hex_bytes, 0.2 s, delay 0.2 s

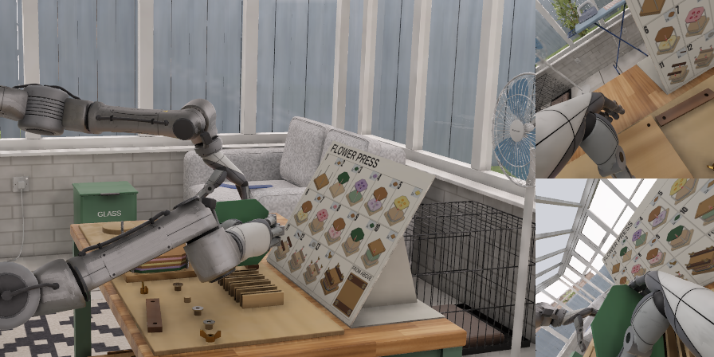R -49 398 1602, -34 7 94, 94 0 34, 104, tips 7 -25 127, 25 122 129, 6 120 131, -11 122 126. L -92 450 1887, -21 96 -19, -91 -26 -34, 104, tips 8 18 129, 25 -116 133, 6 -114 135, -11 -114 131. Base. Camera 526, 1 19 98, 100 -3 0

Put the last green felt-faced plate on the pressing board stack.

85B8018007FF64180500080080080080880E7FF80080080080080080080080080080080080021A8097A881E7FE81D8007FF85D8078018567FF800800800
